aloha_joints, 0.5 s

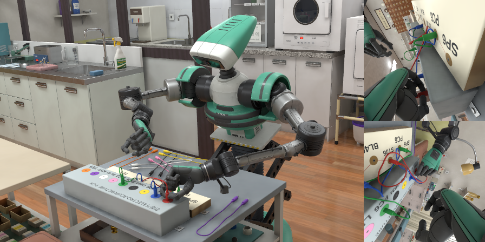R joints 103 35 -83 97 44 -33 -29, 707 10 177, 91 -2 -42, 2 100 -1, 11, tips 17 28 107, 17 66 108, 6 43 74, -10 40 66, -21 39 59. L joints 77 55 -64 86 118 -18 -119, 741 206 87, 92 -4 -38, 1 100 -9, 0, tips 14 -37 105, 19 -57 108, 7 -45 63, -10 -43 56, -22 -42 51. Torso joints 113. Base. Camera 1572 1044 676, -71 -64 -28, -66 75 -5
[1.340, 0.965, -1.119, 1.508, 2.057, -0.321, -2.071, 0.00, 0.014, -0.037, 0.105, 0.019, -0.057, 0.108, 0.007, -0.045, 0.063, -0.010, -0.043, 0.056, -0.022, -0.042, 0.051, 1.798, 0.605, -1.456, 1.687, 0.766, -0.576, -0.510, 0.12, 0.017, 0.028, 0.107, 0.017, 0.066, 0.108, 0.006, 0.043, 0.074, -0.010, 0.040, 0.066, -0.021, 0.039, 0.059, 0.113, 0.000, 0.000, 0.000]

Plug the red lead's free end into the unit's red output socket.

[1.381, 0.975, -1.172, 1.511, 2.076, -0.313, -2.066, 0.00, 0.020, -0.056, 0.091, 0.023, -0.035, 0.093, 0.007, -0.045, 0.063, -0.010, -0.044, 0.056, -0.022, -0.042, 0.052, 1.798, 0.603, -1.456, 1.685, 0.766, -0.576, -0.510, 0.12, 0.017, 0.028, 0.106, 0.017, 0.066, 0.108, 0.006, 0.044, 0.074, -0.010, 0.040, 0.066, -0.021, 0.039, 0.059, 0.113, 0.000, 0.000, 0.000]
